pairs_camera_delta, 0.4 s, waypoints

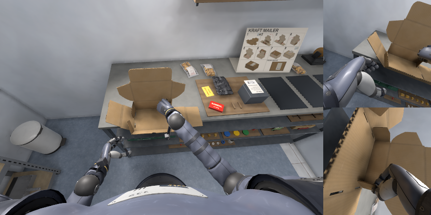R 36 -5 745, 35 -20 91, -89 -38 26, 0, tips 15 32 124, 18 43 123, 6 45 63, -10 43 56, -22 42 51. L -180 189 624, 64 0 77, 58 66 -48, 67, tips 15 -6 125, 21 -87 125, 4 -88 125, -12 -89 122, -28 -91 109. Base. Head -4 56. Camera 1500, 0 -56 -83

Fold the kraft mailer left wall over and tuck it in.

R: position x=+2 y=+2 z=+7 rotation rx=-0.4 ry=+0.1 rz=-0.3 thumb thumb_x=+7 thumb_y=+35 thumb_z=-16 index index_x=+6 index_y=-26 index_z=-18 middle middle_x=+0 middle_y=+0 middle_z=+0 ring ring_x=+0 ring_y=-1 ring_z=+1 little little_x=+1 little_y=-1 little_z=+2 | L: position x=-10 y=-1 z=+37 rotation rx=-1.7 ry=+1.8 rz=-10.3 grip=+1 thumb thumb_x=+0 thumb_y=+0 thumb_z=+0 index index_x=+0 index_y=+1 index_z=-1 middle middle_x=+0 middle_y=+0 middle_z=+0 ring ring_x=+0 ring_y=+0 ring_z=+0 little little_x=+0 little_y=+0 little_z=-1 | base forward=+0 left=+0 turn_left=+0.0 | head pan=+0.1 tilt=+0.0
